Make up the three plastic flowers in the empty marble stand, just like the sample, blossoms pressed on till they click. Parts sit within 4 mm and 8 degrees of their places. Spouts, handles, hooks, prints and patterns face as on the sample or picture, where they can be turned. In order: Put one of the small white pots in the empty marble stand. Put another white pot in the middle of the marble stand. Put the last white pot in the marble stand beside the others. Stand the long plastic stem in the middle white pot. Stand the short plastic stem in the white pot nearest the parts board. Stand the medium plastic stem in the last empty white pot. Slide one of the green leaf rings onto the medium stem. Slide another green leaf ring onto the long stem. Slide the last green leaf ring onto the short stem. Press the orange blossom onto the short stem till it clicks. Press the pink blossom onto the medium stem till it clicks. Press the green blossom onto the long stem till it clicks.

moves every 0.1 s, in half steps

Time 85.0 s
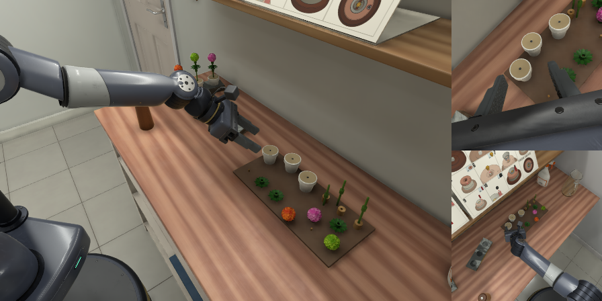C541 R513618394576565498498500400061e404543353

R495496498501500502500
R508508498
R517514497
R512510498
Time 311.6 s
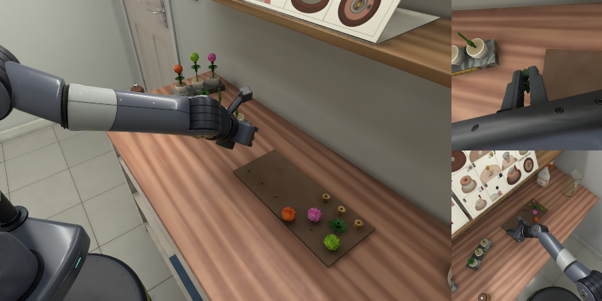C541 R507618404540569561583500445011e410544343

R459454598502484499500
R460456597500482500500
R460454597500482500500
R461458595502484499500
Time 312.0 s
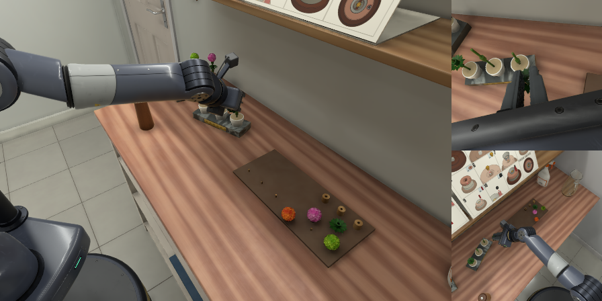C541 R499609426532569565590500456011e407544350

R462458597502486499500
R463468594500490500500
R466480583500492500500
R476496559
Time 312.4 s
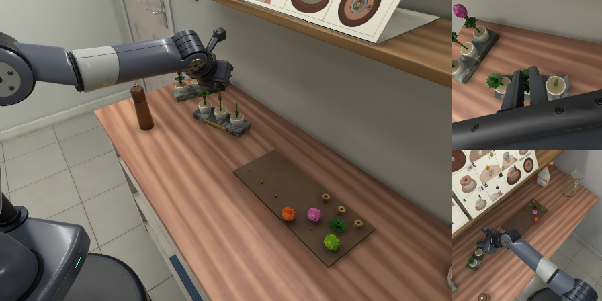C541 R491602446527569568593499463011e407546358

R487510530
R494510510
hold
hold
